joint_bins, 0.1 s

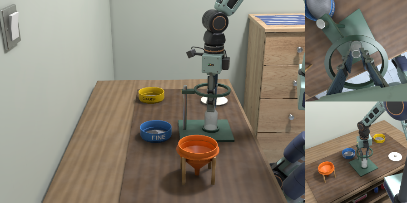R joints -27 22 4 122 -2 37 32, 377 203 115, 0 0 -100, 0 -100 0, 25. Torso joints 337. Base. Camera 178 1444 637, 29 -88 -38, -95 -31 -2

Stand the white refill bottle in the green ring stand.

128 128 128 128 128 128 128 67 128 128 128 128
